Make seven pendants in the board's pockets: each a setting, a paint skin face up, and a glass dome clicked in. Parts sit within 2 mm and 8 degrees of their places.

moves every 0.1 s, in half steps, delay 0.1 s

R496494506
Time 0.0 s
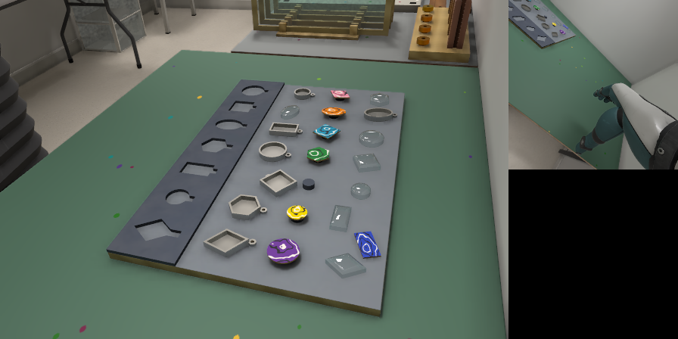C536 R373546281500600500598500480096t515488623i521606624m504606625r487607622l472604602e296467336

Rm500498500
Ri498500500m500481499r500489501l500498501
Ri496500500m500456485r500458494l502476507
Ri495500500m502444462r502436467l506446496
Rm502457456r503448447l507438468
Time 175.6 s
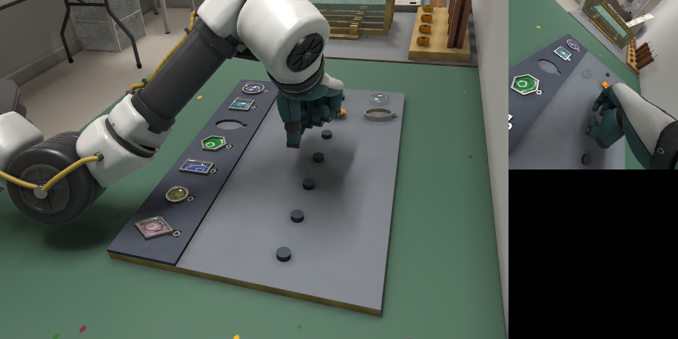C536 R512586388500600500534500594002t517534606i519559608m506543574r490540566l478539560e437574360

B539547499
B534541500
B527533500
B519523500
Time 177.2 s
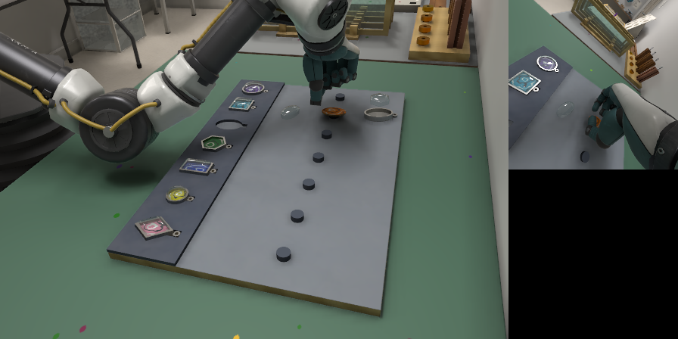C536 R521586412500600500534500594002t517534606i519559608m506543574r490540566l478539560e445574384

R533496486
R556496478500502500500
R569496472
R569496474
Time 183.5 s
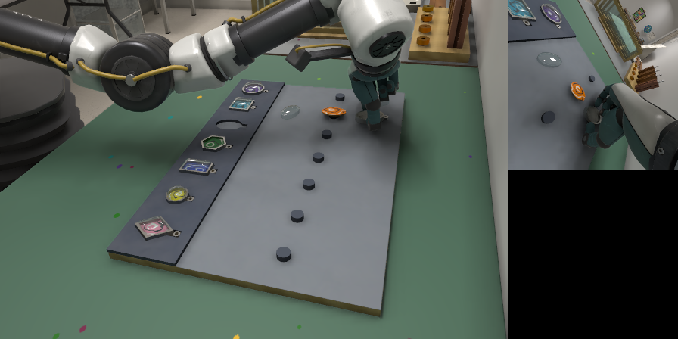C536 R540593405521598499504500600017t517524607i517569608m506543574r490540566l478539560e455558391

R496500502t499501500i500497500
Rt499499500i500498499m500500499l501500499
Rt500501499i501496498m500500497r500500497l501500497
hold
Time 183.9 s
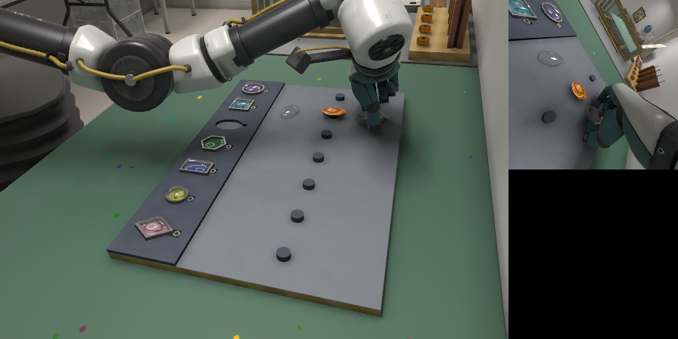C536 R540593405521598499505500600017t517524606i517568608m506543573r490540565l479539559e455558391

Rt501504499i501496499m500500497r500500497
Rm500500497r500500497l500500497
Ri500496499m500500497
R496492502m500500497r500500497
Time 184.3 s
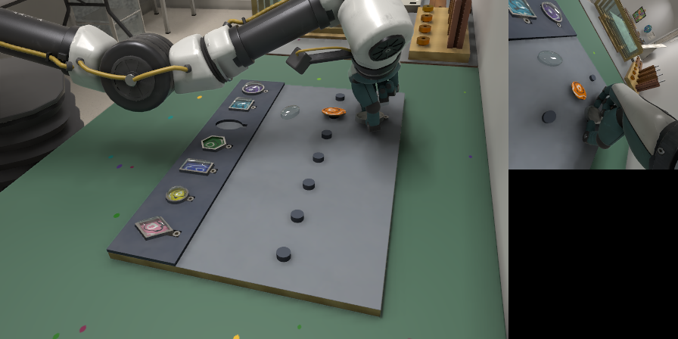C536 R541594405521598499505500600016t517525606i518568608m506543569r490540561l479539555e455558391

R496486502m500500497r500501497l500501498
R494478501
R492470502m500501497
R482470500500502500500
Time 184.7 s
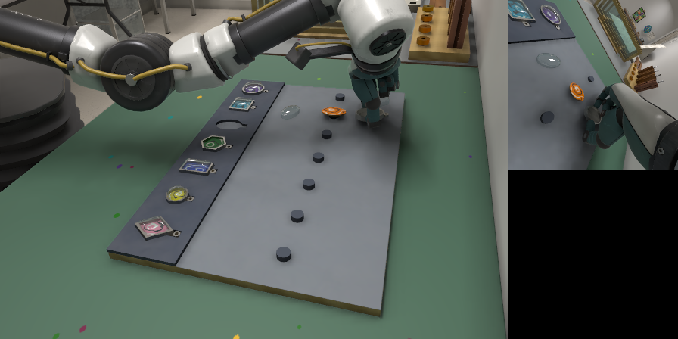C536 R540591405521598499505500600016t518525607i517568608m506543566r490541559l479540553e455558391

R467472500500504500500r500501499l500501499
R453482500500506500500
R447490501500506500500
R453492503500506500500
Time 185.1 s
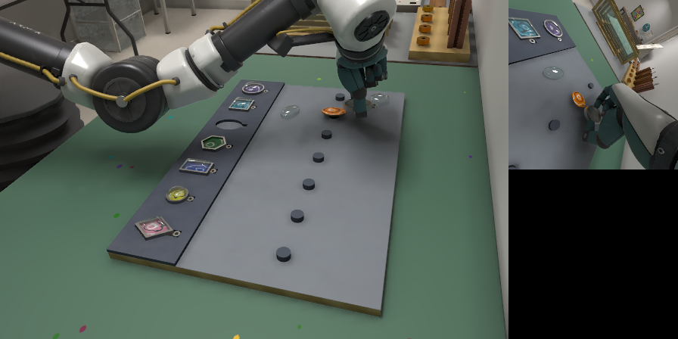C536 R533587405521598498508500600016t518525607i517568608m506544564r490542558l478541552e450567385

R466490503
R481488502
hold
hold
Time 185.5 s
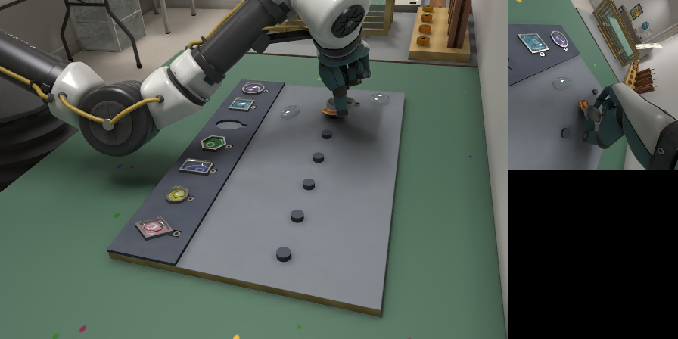C536 R528586405521598498510500600016t518525607i517568608m506544564r490542558l478541552e447571382

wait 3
R498494501
hold
hold
R498496501
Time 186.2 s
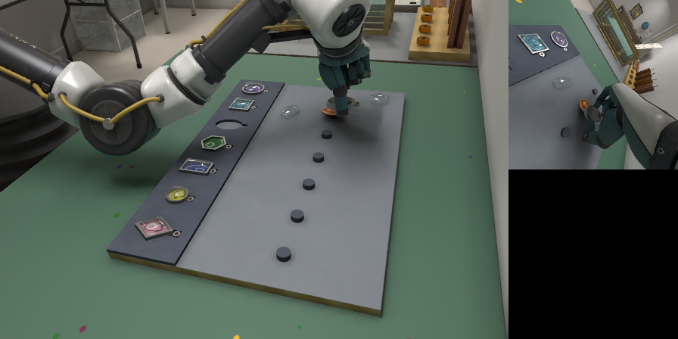C536 R529586405521598498510500600016t518525607i517568608m506544564r490542558l478541552e447570382

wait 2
R496498502
Re499492503
R498498501e495484504
R498496501e494476505
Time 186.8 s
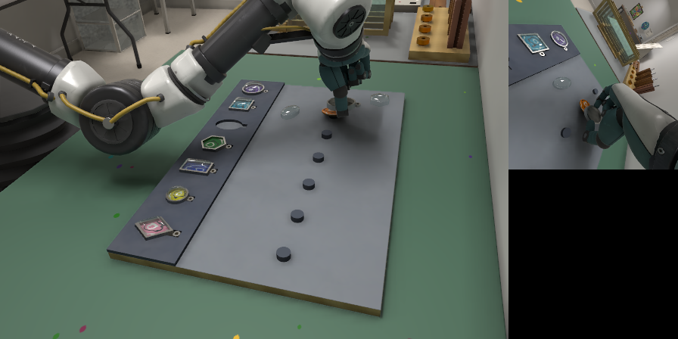C536 R529586405521598498510500600016t518525607i517568608m506544564r490542558l478541552e447569382

R496500502e490472507
R496500502e489466510
Re489460510
Re489456510
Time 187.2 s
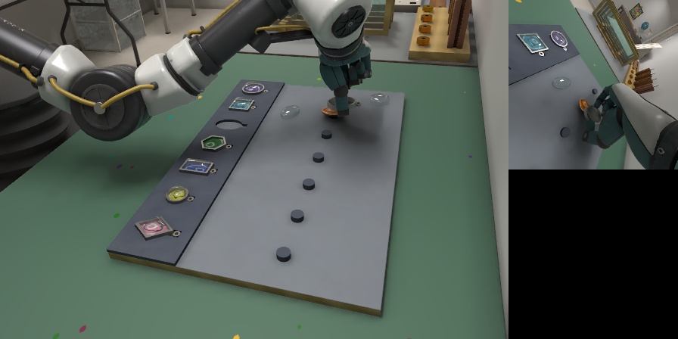C536 R529586405521598498510500600016t518525607i517568608m506544564r490542558l478541552e445563384

Re489454510
Re490452511
R496498502e492454511
Re494454510
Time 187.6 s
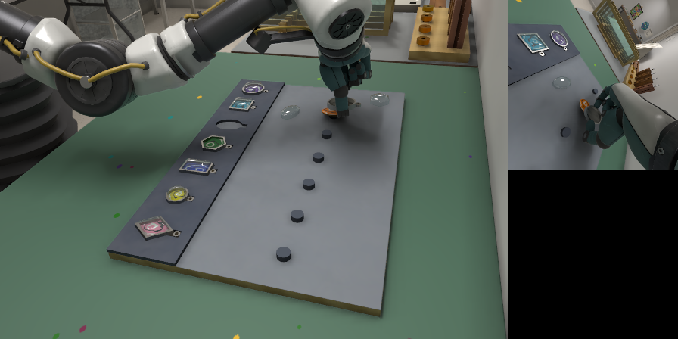C536 R529586405521598498510500600016t518525607i517568608m506544564r490542558l478541552e442554385

Re495456509
Re497462508
R496494500e498470505
Re500478504
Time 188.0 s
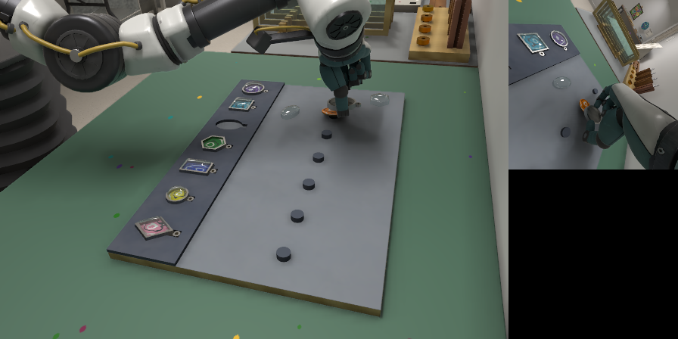C536 R529586405521598498510500600016t518525607i517568608m506544564r490542558l478541552e441548387

hold
hold
hold
hold
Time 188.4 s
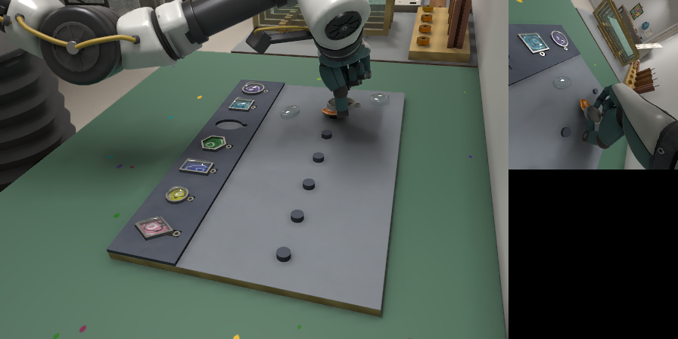C536 R529586405521598498510500600016t518525607i517568608m506544564r490542558l478541552e441546387

hold
B500499501
R496494502 B500498503
B500498504
hold
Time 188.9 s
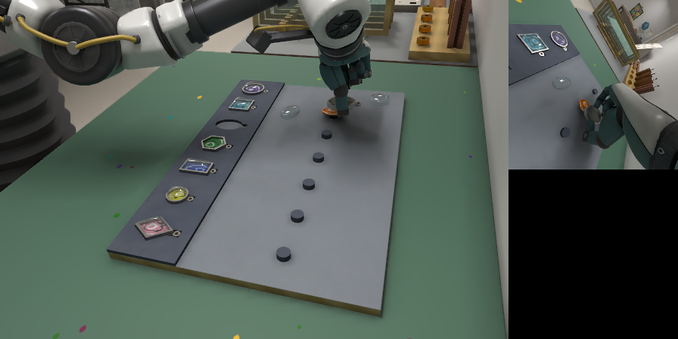C536 R529586405521598498509500600016t518525607i517568608m506544564r490542558l478541552e441546387

hold
hold
Rt499503498i501496499r499501499
hold
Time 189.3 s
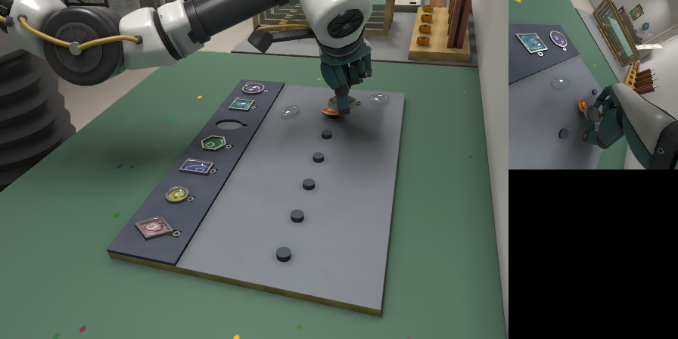C536 R529586406521598498509500600016t518525607i517568608m506544564r490542558l478541552e442546387

hold
R479496501500502500500
R456498501500506500500
R431498500500510500500
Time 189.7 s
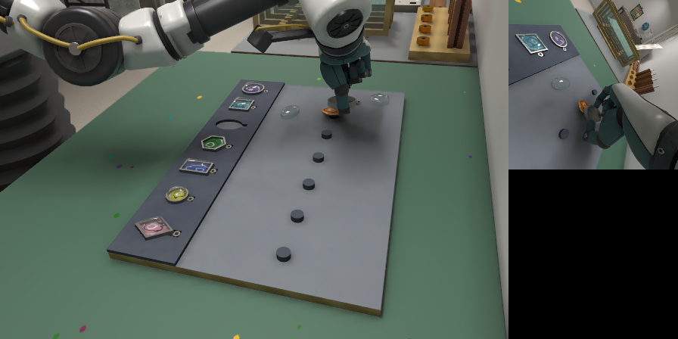C536 R528586406521598498509500600016t517526606i518568608m506544564r490542557l478541552e441547386

R416496500500512500500
R405496501500512500500
R395496503500512500500
R388496502500514500500
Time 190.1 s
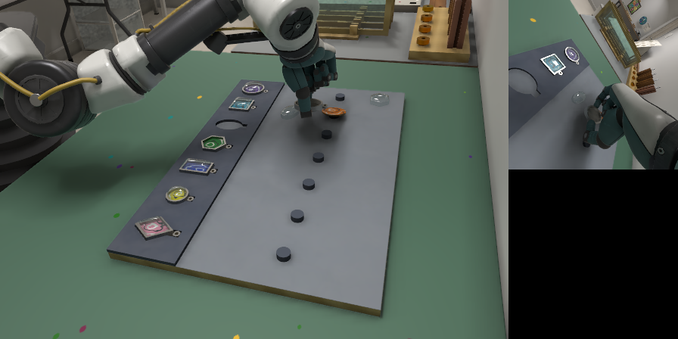C536 R513586406521598496517500599016t517526606i518568608m506544564r490542557l478541552e426561376

R388496502500516500500
R395498503501514502500
R413500504501510502500
R436502504501508502500
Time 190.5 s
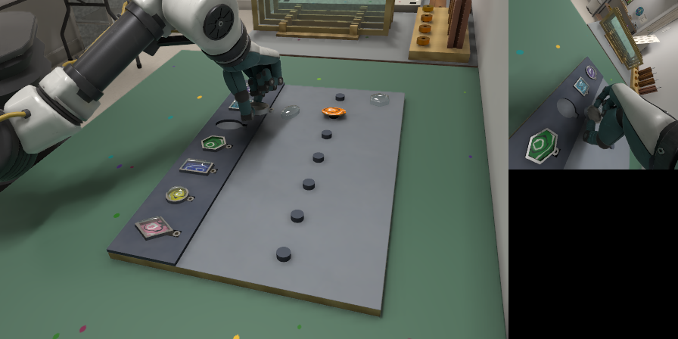C536 R489586406521598494528500596016t517526606i518568608m506544564r490542557l478541552e405566357

R460506504
R480506501500502500500
R491506500
hold
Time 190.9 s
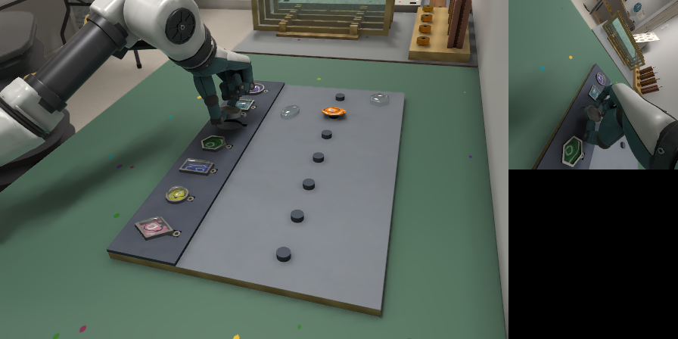C536 R482588407520598493530500595016t517526606i518568608m506544564r490542557l478541552e401566353

R499498503
hold
hold
hold
